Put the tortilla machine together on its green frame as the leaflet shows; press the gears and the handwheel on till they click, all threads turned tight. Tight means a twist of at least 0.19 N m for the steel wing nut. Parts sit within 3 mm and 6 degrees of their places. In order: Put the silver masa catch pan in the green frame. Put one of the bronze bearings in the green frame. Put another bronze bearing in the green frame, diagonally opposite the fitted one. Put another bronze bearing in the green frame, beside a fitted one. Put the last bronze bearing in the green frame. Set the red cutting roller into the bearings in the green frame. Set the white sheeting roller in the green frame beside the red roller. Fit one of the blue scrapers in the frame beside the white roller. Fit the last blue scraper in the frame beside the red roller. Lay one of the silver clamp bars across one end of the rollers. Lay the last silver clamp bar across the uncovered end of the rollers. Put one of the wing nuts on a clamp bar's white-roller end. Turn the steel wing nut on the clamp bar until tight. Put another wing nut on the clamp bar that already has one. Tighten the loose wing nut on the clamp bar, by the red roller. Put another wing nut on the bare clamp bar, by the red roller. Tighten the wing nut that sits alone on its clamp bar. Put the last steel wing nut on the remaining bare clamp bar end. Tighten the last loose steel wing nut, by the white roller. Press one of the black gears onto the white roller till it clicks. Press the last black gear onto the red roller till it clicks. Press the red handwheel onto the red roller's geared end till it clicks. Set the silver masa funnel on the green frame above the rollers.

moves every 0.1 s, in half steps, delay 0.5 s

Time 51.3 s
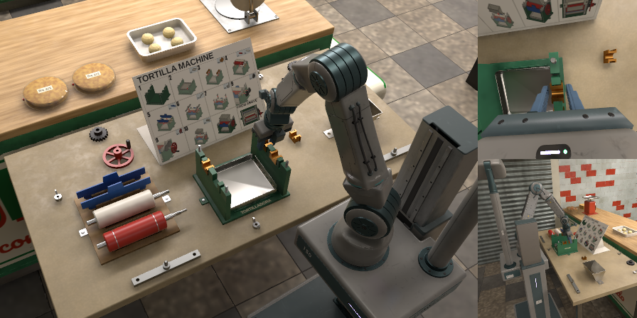C550 R533793510489598518587501549035e558666447

R562544586491500494500
R560548582491500494500
R558554579491500494500
R550568568491500494500
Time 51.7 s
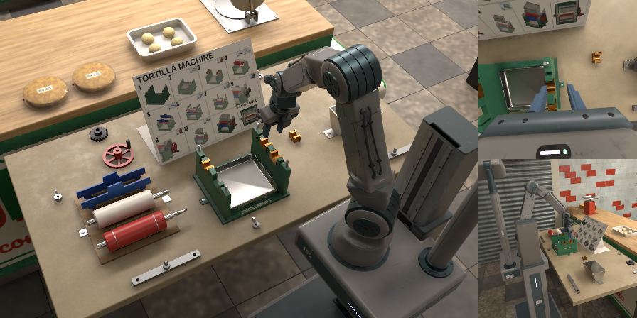C550 R538782514491599514587501549040e562664445

R539576553492500496500
R522568528495498496500
R510550510498498497500
R501526502499500498500
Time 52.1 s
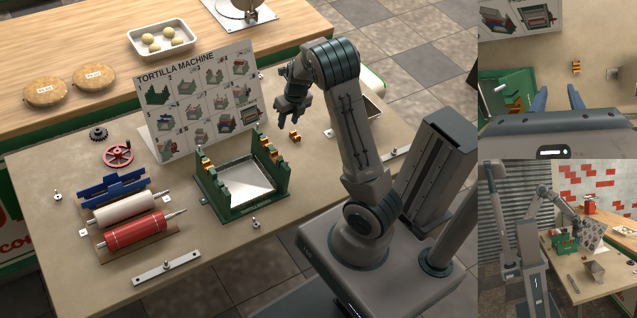C550 R552791532496600507587500549040e557673464

R500508500
hold
hold
hold
